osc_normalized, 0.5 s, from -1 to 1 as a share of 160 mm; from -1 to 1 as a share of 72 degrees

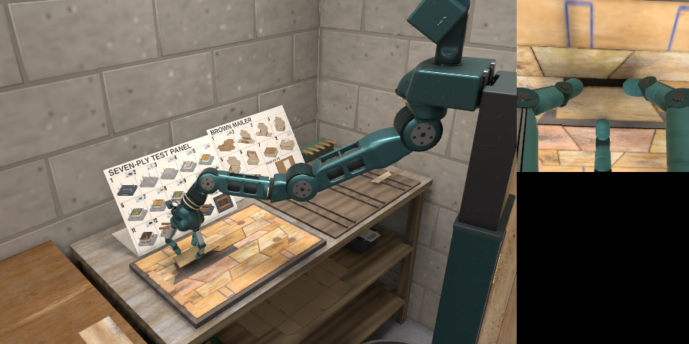R 626 343 59, 6 -1 -100, -65 -76 -3, 55, tips 0 -34 152, 30 17 152, -34 20 153. Base. Camera -203 1150 867, 51 -74 -44, -83 -56 -3

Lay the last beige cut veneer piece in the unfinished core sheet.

[-0.020, 0.013, -0.040, 0.000, 0.000, 0.000, 0.45, 0.000, 0.000, 0.000, 0.000, 0.000, 0.000, 0.000, 0.000, 0.000, 0.000, 0.000, 0.000]
